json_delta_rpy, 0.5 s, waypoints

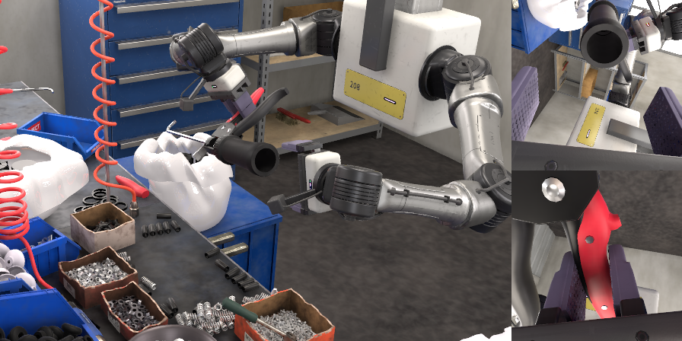R 463 -30 1034, -49 28 -83, 1 -94 -33, 23. L 584 302 1048, -11 -96 -26, -3 -26 96, 94. Camera 1344 1165 1601, -55 -71 -43, -81 59 6

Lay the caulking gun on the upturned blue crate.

{"right": {"position": {"x": -17.2, "y": -129.2, "z": -1.0}, "rotation": {"roll": -4.0, "pitch": -1.9, "yaw": 0.0}, "grip": 0.00}, "left": {"position": {"x": 0.4, "y": 3.1, "z": 0.7}, "rotation": {"roll": -0.1, "pitch": -0.2, "yaw": -0.2}}}
